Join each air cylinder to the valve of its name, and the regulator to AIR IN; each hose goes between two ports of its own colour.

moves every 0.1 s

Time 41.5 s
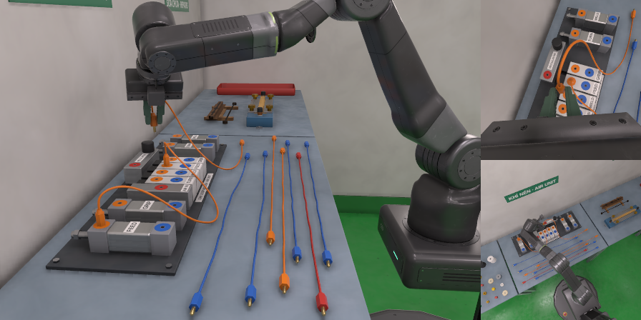C521 R450556465481583552595503531014e551488441

R504540497511497501500
R505537498507498501500
R506531499504499500500
R506522500
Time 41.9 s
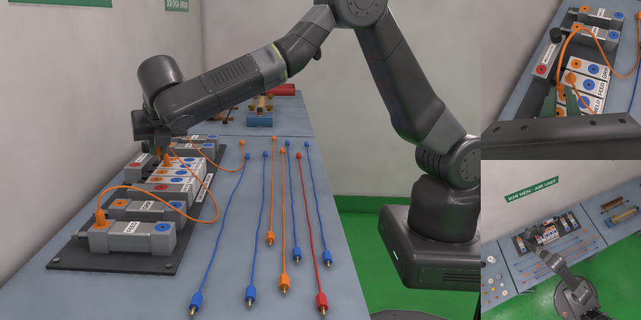C521 R451572464478576561594500534014e548491438

R504513500
R503505500
hold
hold
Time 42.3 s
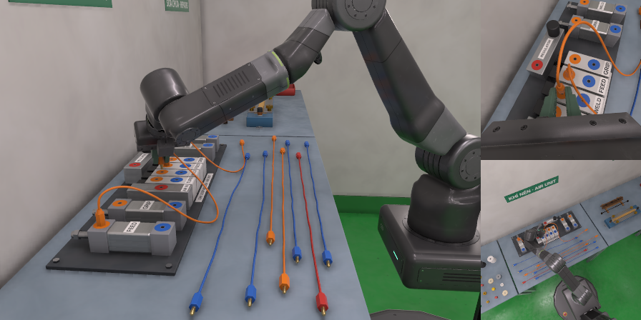C521 R452576463478576561594499534014e547492438

hold
R501502501
R501506502
R501508502
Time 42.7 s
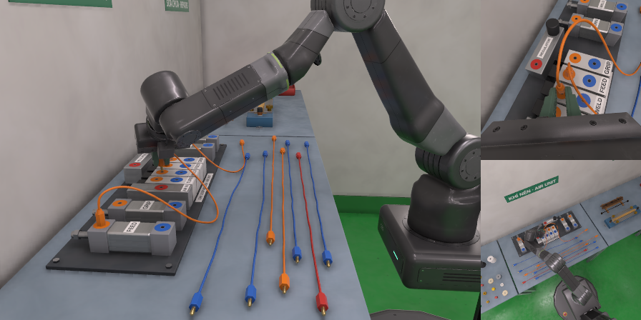C521 R452578464478576561594499534014e547492438

R501507501
R501505500
hold
hold
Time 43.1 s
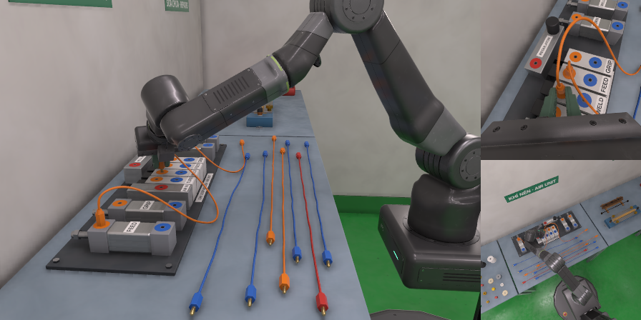C521 R452579464478576561594500534014e546493437

R501507501498500500500
R501512501
R501515502498500499500
R500517502497500498500
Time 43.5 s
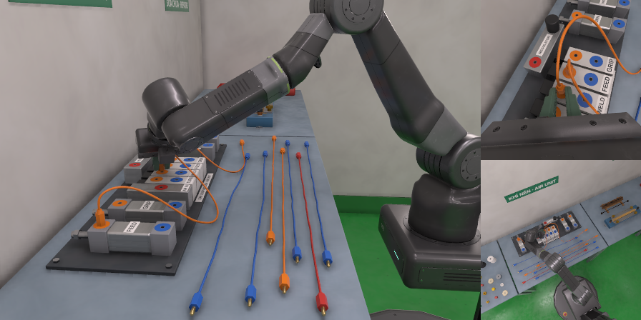C521 R452580464477576561594501534014e545493437

R500520502496500498500
R500523502
R500523502
hold
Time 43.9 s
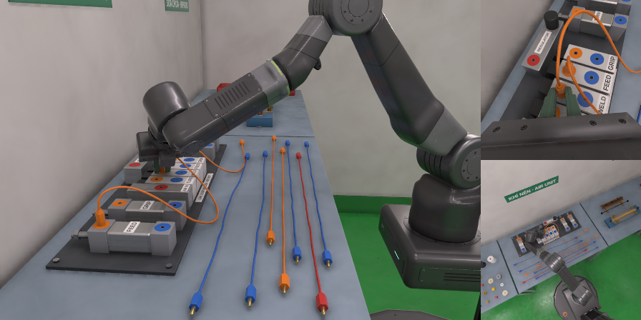C521 R452582464477576561594501534014e545494437

R499516502496500498500
R499514502
R499508502498500499500
R500502501499499499500
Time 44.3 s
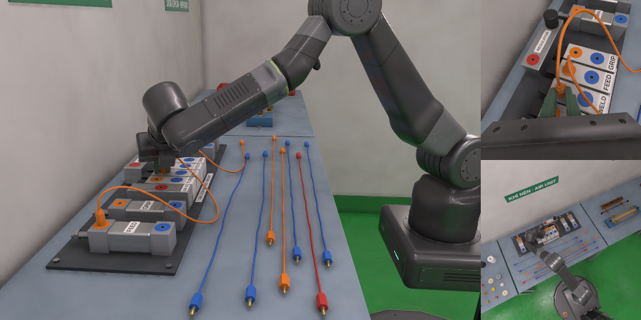C521 R452583464478577560594500534014e545494437

R500497501500499500500
R500493501501500500500
hold
hold
R500493500501499501510
